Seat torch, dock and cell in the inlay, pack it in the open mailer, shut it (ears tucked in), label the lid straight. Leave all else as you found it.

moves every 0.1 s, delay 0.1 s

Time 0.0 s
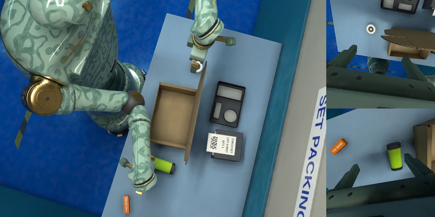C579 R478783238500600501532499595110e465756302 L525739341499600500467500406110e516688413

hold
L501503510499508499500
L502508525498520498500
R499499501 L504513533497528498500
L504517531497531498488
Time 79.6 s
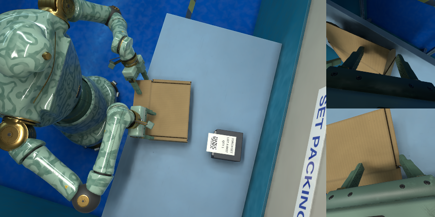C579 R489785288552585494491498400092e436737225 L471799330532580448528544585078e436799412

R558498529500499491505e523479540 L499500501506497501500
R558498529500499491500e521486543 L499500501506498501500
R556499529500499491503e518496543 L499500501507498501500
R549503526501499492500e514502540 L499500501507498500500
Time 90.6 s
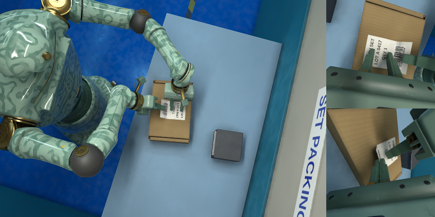C579 R493787304569572495572431494000e440703250 L506790302493588454400496508029e471761384

hold
R500500501500500500500
hold
hold
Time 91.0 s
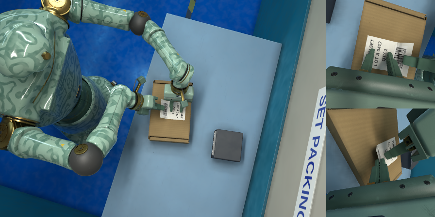C579 R493787304569572495572431494000e440703251 L506790301493588453400497508029e471761384

R500500500500499500520
hold
hold
hold
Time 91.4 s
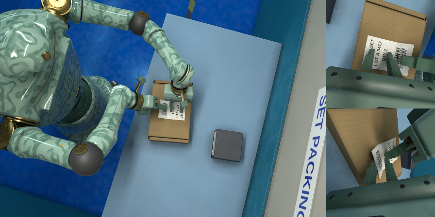C579 R493787304569572495572431495020e440703250 L506790301493588453400497508029e471761384

R498498500
R489492501 L500504500500500499500
R480484499 L501504500500500497500
R482480490 L500504501501500496500
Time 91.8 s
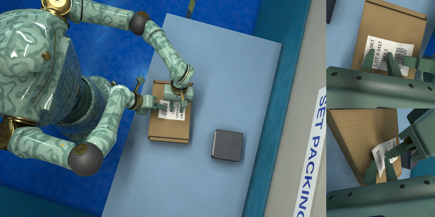C579 R490785304569572495572431495020e438700250 L506790301495588453400498508029e471762385

R489480479500501500540 L500502500501500496500
R497478469 L499497500500500497500
R502476462 L495492501
R503475459 L483491502
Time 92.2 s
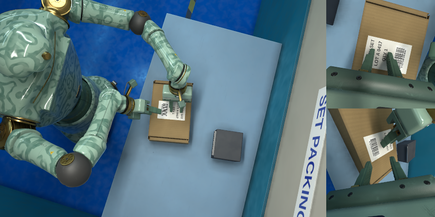C579 R486776294569572495572431495060e430694237 L506790301499588453400503508030e471762386

R503476459 L472494502
R502481467 L474502502
R502486477500500500500e480495482 L483508502
R501493488 L492510501
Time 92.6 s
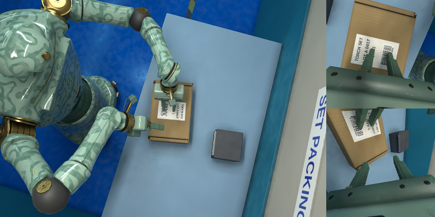C579 R487768280569572495572431495060e420692226 L498788302499588453400504508030e470763390

R500497496 L497506501
L498498501501500501500
R500500500 L499491503501500502500
L501479509500500502500
